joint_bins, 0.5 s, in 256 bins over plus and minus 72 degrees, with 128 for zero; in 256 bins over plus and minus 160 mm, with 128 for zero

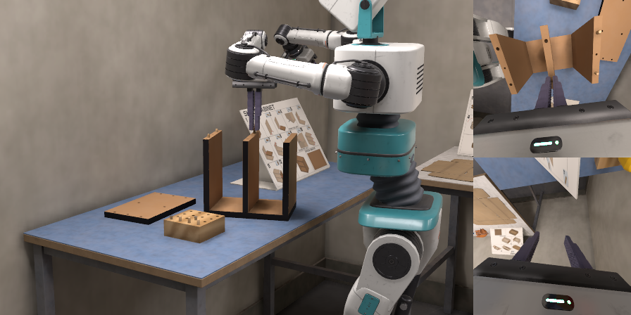R joints 115 60 -119 45 59 -102 98, 398 -760 327, -36 -61 -71, 86 -52 1, 66. L joints 98 1 -83 82 97 -98 -2, 421 -62 256, 0 0 -100, 99 12 0, 6. Torso joints 378. Base. Camera -254 1935 605, 34 -92 -21, -94 -34 0

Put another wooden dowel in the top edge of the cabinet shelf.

128 127 128 127 128 128 128 131 125 128 126 129 126 130 128 0 128 128 128 128
